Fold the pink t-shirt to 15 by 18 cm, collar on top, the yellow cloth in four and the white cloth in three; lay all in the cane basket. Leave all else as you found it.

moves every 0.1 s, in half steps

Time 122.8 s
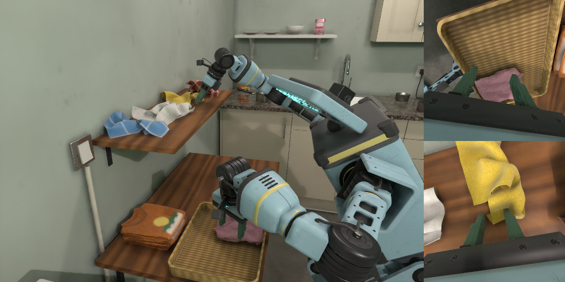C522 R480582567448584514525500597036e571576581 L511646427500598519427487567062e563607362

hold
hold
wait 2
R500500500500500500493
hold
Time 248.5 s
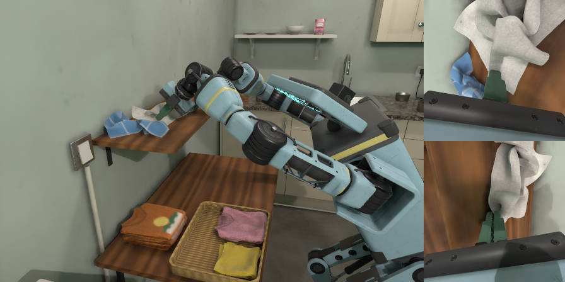C522 R476582535429571500429429500002e567581578 L449580494431571517569571483000e533579436

L500512500
L500510500
L500510500
L500512500
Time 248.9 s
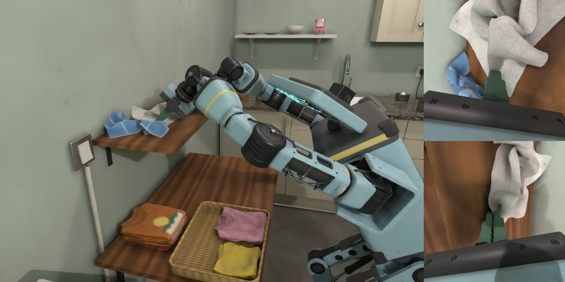C522 R476582535429571500429429500002e567581578 L450581494431570517568571483000e532580434

L498512499
L500500500
hold
hold
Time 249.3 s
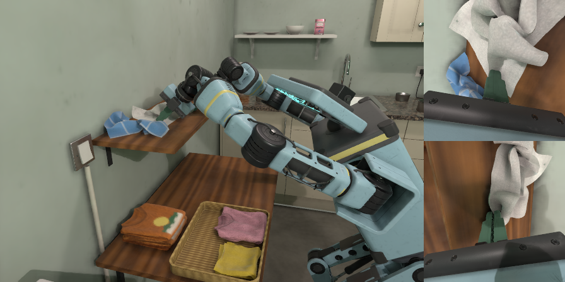C522 R476582535429571500429429500002e567581578 L450581494431571517569571483000e532580434

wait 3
L498502499
hold
L500504500
hold
L498506499
hold
L500506500
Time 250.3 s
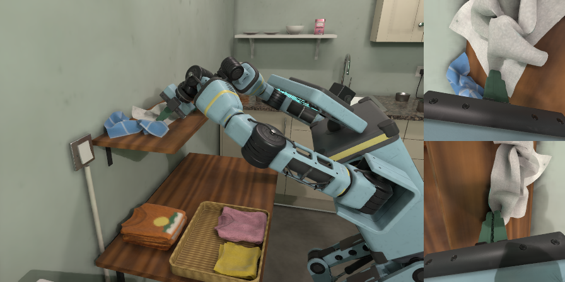C522 R476582535429570500430429500002e567581578 L450581494431570517568571483000e532580434

L504506499
L509506496
L516506496
L520504495
